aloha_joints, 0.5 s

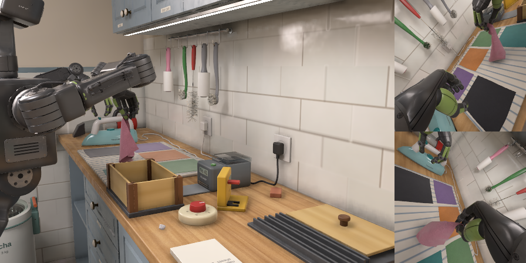R joints 108 -2 -94 86 -117 72 -119, 502 156 201, 22 -10 -97, 84 53 14, 0, tips 16 46 121, 21 57 125, 4 57 124, -12 53 122, -28 55 110. L joints 86 69 -66 74 107 -77 -40, 527 424 190, 4 -3 -100, -71 70 -4, 30, tips 15 -24 124, 21 -69 125, 4 -70 125, -12 -70 122, -28 -72 109. Torso joints 438. Base. Camera -302 -1184 406, 65 74 -17, 75 -66 -1
[1.493, 1.197, -1.156, 1.288, 1.876, -1.348, -0.694, 0.32, 0.015, -0.024, 0.124, 0.021, -0.069, 0.125, 0.004, -0.070, 0.125, -0.012, -0.070, 0.122, -0.028, -0.072, 0.109, 1.877, -0.038, -1.638, 1.503, -2.044, 1.255, -2.083, 0.00, 0.016, 0.046, 0.121, 0.021, 0.057, 0.125, 0.004, 0.057, 0.124, -0.012, 0.053, 0.122, -0.028, 0.055, 0.110, 0.438, 0.000, 0.000, 0.000]

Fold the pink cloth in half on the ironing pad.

[1.493, 1.197, -1.156, 1.290, 1.875, -1.348, -0.692, 0.32, 0.015, -0.024, 0.124, 0.021, -0.070, 0.125, 0.004, -0.070, 0.125, -0.012, -0.070, 0.122, -0.028, -0.072, 0.109, 1.812, -0.140, -1.623, 1.465, -2.116, 1.292, -2.037, 0.00, 0.018, 0.057, 0.116, 0.020, 0.046, 0.121, 0.005, 0.055, 0.123, -0.012, 0.053, 0.122, -0.028, 0.056, 0.110, 0.438, 0.000, 0.000, 0.000]
